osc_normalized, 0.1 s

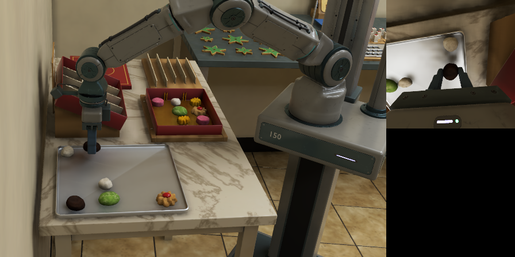R 487 -456 24, 0 1 -100, -82 -58 0, 37. Base. Camera 1488 283 755, -80 -37 -47, -46 88 10

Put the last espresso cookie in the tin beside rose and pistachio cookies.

[-0.030, 0.031, 0.117, 0.000, 0.000, 0.000, 0.37, 0.000, 0.000, 0.000]
